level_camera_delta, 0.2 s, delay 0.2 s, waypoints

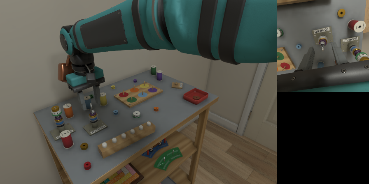R -179 342 528, 0 100 0, -75 0 -66, 45. Camera 456, -1 50 87, 100 3 0

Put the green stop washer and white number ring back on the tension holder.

R509473504500499500500
